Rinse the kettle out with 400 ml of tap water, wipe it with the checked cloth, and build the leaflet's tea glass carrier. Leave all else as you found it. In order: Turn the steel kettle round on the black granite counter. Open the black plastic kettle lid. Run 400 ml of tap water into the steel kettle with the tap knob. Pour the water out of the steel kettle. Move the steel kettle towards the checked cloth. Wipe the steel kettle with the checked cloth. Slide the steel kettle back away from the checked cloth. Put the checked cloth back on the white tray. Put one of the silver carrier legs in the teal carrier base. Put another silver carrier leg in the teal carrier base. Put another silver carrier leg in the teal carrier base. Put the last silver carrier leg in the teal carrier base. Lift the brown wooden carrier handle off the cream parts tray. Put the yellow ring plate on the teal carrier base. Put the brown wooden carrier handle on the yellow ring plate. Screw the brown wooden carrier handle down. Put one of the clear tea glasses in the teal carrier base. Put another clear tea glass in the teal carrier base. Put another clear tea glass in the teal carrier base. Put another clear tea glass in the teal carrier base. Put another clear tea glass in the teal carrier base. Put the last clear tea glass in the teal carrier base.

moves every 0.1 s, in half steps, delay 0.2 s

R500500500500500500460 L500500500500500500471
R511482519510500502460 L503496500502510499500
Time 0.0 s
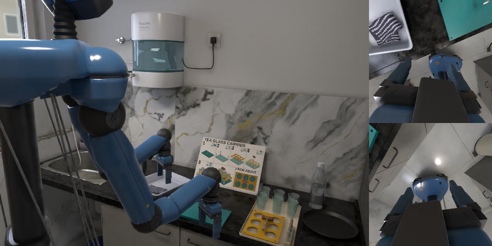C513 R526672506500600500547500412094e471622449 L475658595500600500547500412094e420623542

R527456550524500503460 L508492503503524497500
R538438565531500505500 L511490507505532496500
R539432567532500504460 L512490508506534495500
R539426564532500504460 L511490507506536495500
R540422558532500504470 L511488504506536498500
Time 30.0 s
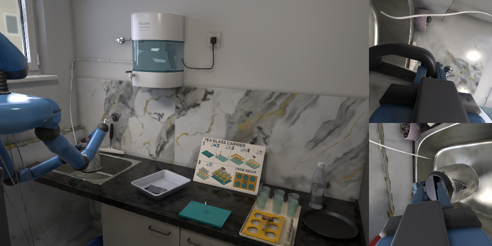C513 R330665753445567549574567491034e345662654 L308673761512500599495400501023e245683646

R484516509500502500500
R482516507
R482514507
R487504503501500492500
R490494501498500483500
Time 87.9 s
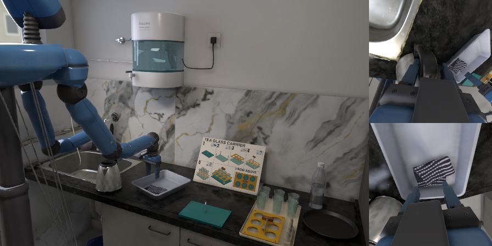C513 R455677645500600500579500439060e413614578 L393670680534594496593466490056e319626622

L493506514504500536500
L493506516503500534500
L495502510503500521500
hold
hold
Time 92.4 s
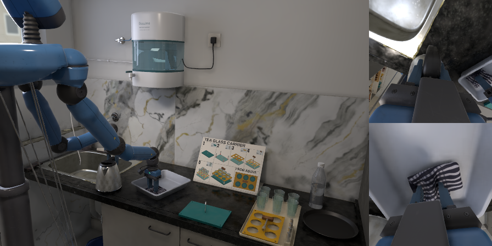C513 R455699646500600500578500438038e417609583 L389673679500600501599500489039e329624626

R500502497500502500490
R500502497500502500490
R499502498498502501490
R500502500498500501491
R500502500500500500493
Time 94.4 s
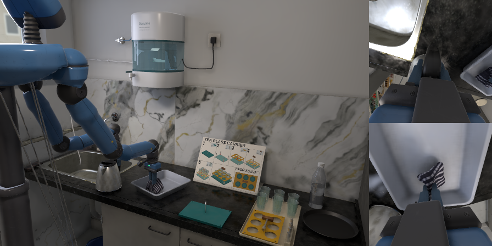C513 R455686645500600500576500435010e414613578 L394673678500600501595500468039e331623627

R459438501507484505500 L522500486500534500500
R456468501512474508500 L521500485500534500500
R459488501512470508500 L523500483500534500500
R463500500514468507500 L521500482500534500500
R466504503516468507500 L520500480500534500500
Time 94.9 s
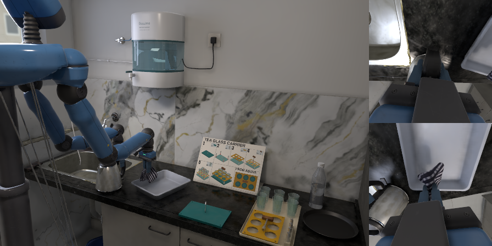C513 R446670646496600506585507448010e409617573 L400673675501600501579500439039e335622628

R464506502516468507500 L517500480500532500500
R466504500515470505500 L516500479500532500500
R467504502517470504500 L515500477500534500500
R467506502520470504500 L513500475500534500500
R467504502520470504500 L513500475500534500500
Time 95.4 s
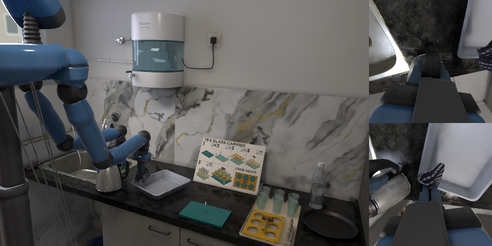C513 R436671646487597518596517476010e405621567 L406673669501600500555500417039e337621627

R466502500518470503500 L515500474500534500500
R466502500520470502500 L516500476500532500500
R466500500520472502500 L510500487500518500500
R466500497521472500500 L502500496500506500500
R467498499523472499500
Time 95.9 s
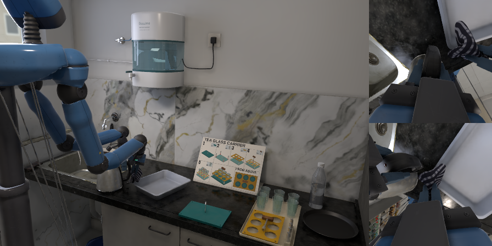C513 R427672647478593531598520508010e401624560 L409673663500600500527500404039e339621625

R467496499521472500500
R466494497523474499500
R466492497524474498500
R466490497524474498500
R468490496524474498500
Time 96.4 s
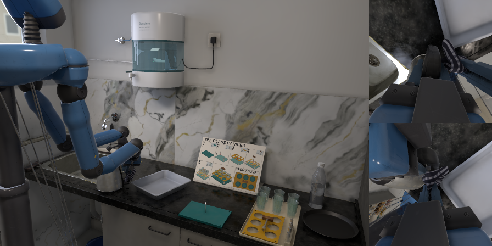C513 R417671646470585543592514536010e397626552 L409673662500600500526500403039e339621625

R468488496526476496500
R468490496525478495500
R464502504516486497500
R465514512504494499500
R478514511
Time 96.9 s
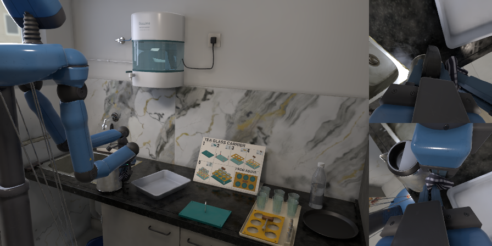C513 R407669646462575555582500557010e392628544 L409673662500600500526500403039e339621625

hold
hold
hold
hold
hold
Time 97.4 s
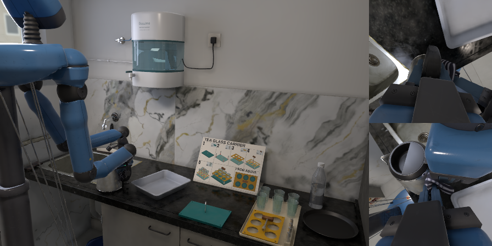C513 R405671648462575554582500557010e392628544 L409673662500600500526500403039e339621625

hold
hold
hold
hold
hold
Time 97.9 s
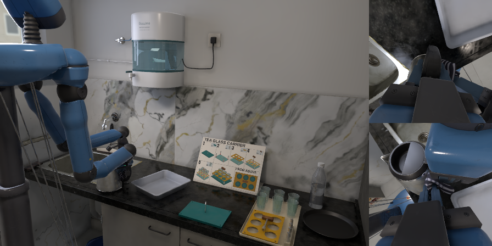C513 R405671647462575554582500557010e392628544 L409673662500600500526500403039e339621625

hold
hold
hold
hold
hold
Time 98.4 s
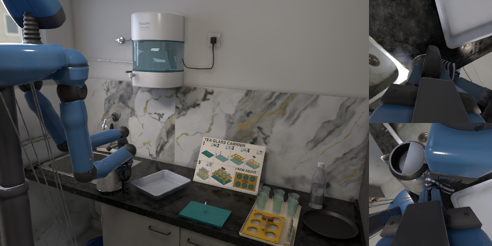C513 R405671648462575554582500557010e392628544 L409673662500600500526500403039e339621625

hold
hold
R502536499496498495500
R506572495491498492500 L500500500500498500500
R506582492488500492500 L500500506500492500500
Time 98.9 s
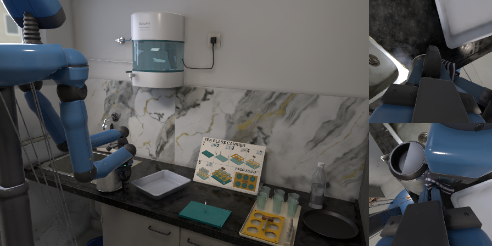C513 R405672648462575554582500557010e392628544 L409673662501600500526500403039e339621625

R504580489487500490500 L498500510500484500500
R501582489487500490500 L496500514500480500500
R498574491488500492500 L497500515500480500500
R492510494497498500500 L497500515500480500500
R486442496508498506500 L497498515500480497500
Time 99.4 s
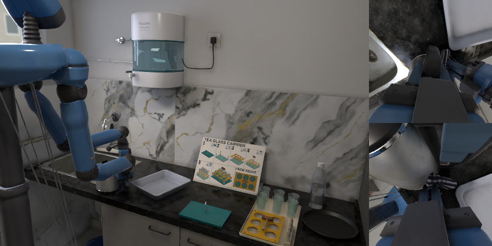C513 R407694645469584545583500556010e393627547 L408674664500600500536500407039e339621625

R482410500513500510500 L496498514500480497500
R477404504516500510500 L495498512502482499500
R474404509518498511500 L493498511500482500500
R472416511515498511500 L495498512500480500500
R489486499503498503500 L495500512500478500500
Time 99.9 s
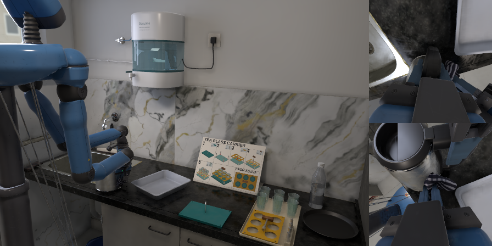C513 R403677645466578553583499555010e390628542 L407674668501600501550500413039e338621626

R504558489492498497500 L495500512500478500500
R507592484486500493500 L493500514498478501500
R505598485484500490500 L493500514498478501500
R501598489484500490500 L493500511498478501500
R498582491487500490500 L493500511500478500500
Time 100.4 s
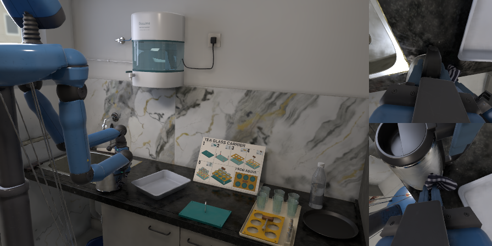C513 R403683642467580550584500554010e390628540 L404673671501600500564500423039e337621627

R493514495497498497500 L492500509500478500500
R486442502510498505500 L492500509500478500500
R481410506516500510500 L492500509500478497500
R479404510518502511500 L491500508500478497500
R476404515516502513500 L491500508502478499500
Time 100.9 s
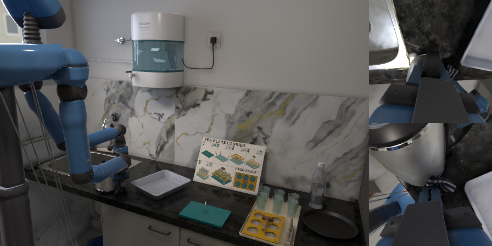C513 R402685641469581550585499553010e389628538 L401673674500600500576500435039e336621628

R476410521515502511500 L492500507500478500500
R483446514511502507500 L495500504
R491482508 L498500501
hold
hold
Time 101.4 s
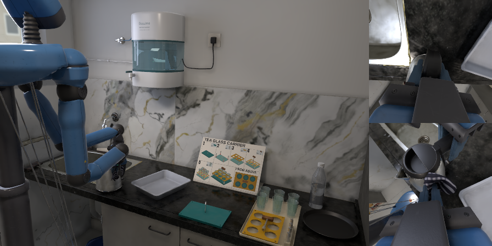C513 R398667643466574558586500551010e388628535 L399673676501600501583499444039e335622628

hold
R500538494495502497500 L496500501498486501500
R504580486488504492500 L491500505498480501500
R503596485485504492500 L490500506500478500500
R501596486485506492500 L488500505501476502500
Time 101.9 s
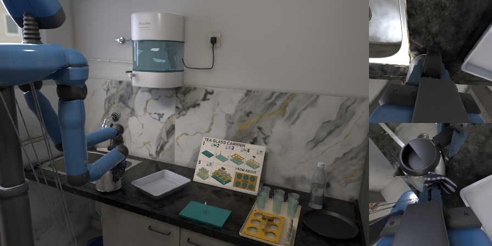C513 R399673642468576557587500549010e387628535 L399673676501600500585499448039e335622628

R498596489484506490500 L491500505501476502500
R495584494485506492500 L490500506500476500500
R490516501497506500500 L490500506500474500500
R487444506511504507500 L490500506500474500500
R484410512516504507500 L490502503502476499500
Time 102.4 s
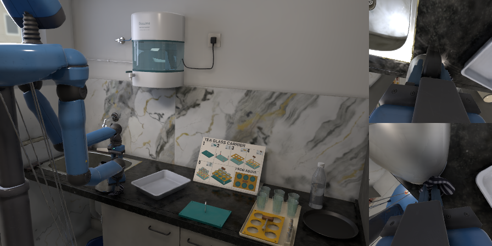C513 R399696638477585548590500544010e388628536 L395673678500600500592500461039e333622628

R483404514518506508500 L490502501502478499500
R483414517518506508500 L489500499502478499500
R484438519514506507500 L487500500500476500500
R491504505501506502500 L489500502500476500500
R497568490489506496500 L490500501501476502500
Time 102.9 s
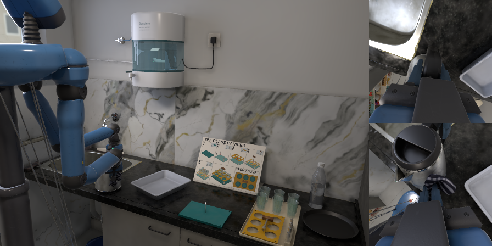C513 R396674640475576560592500539010e386628529 L391673679501600500597499478039e331623627

R497592484485506495500 L490500501500474503500
R494588490485506495500 L490500501500472503500
R495578497486506496500 L490500501500474500500
R494562500489506496500 L489502499500478500500
R493510504500506500500 L487502498500476500500
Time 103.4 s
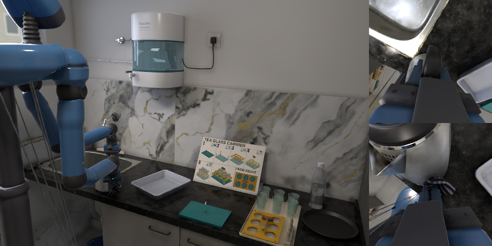C513 R395693636483584551595500532010e386628530 L387673680500600500600500496039e328624626

R489460509508506503500 L489502496500474500500
R488436513512506505500 L489502496502474499500
R487430516515506505500 L489504496502476499500
R487430519517506504500 L490504495502476499500
R489438520514508504500 L490504495502476499500
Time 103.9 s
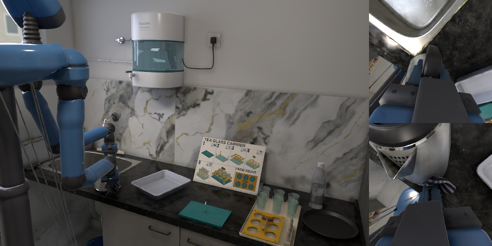C513 R393685636485581556596500526010e385628526 L383673679500600500599500512039e326625625

R491484511504506502500 L488504492500478500500
R493536501497504500500 L489502491501478502500
R493562498492504499500 L491502492501476502500
R493568501490506498500 L491502492500476500500
R493568504490506498500 L492504494500476500500
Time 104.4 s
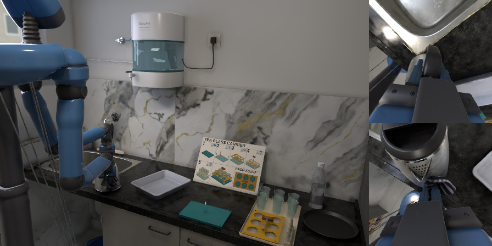C513 R391684635487581558598500521010e385627523 L380673679500600501596500527039e323625623

R490560503490504498500 L492504491500476500500
R491510511498504501500 L491506489500474500500
R492456515510504502500 L491506489498478501500
R492428518515504503500 L490506488498478501500
R493414522520506504500 L488506486500480503500
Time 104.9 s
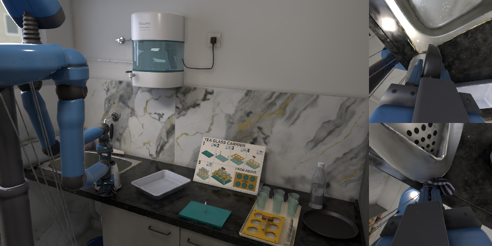C513 R389694634491585552599500517010e387628526 L376673678501600501590499544039e321626621

R492402531522506505500 L490504485500480503500
R492404533521504503500 L490504485498480501500
R491462521511504501500 L490504485498482501500
R493532504497506500500 L490504485500484500500
R493574495489506499500 L490502485501484502500
